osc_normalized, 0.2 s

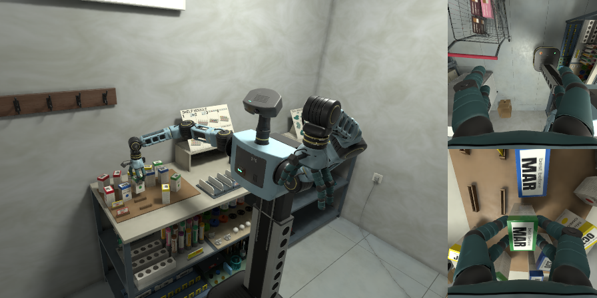R 418 -600 127, -1 1 -100, 12 -99 -1, 35, tips 19 -25 130, 19 26 131, -19 26 131, -19 -25 130. L 343 437 581, 0 0 -100, 0 -100 0, 112, tips 19 66 131, 19 -66 131, -19 -66 131, -19 66 131. Base. Camera 922 786 969, -58 -71 -40, -79 61 6

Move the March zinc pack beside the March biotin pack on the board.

[-0.001, 0.002, -0.041, 0.000, 0.000, 0.000, 0.63, 0.000, 0.000, 0.000, 0.000, 0.000, 0.000, 0.000, 0.000, 0.000, 0.000, 0.000, 0.000, 0.000, 0.000, 0.000, 0.000, 0.000, 0.000, -1.00, 0.000, 0.000, 0.000, 0.000, 0.000, 0.000, 0.000, 0.000, 0.000, 0.000, 0.000, 0.000, 0.000, 0.000, 0.000]
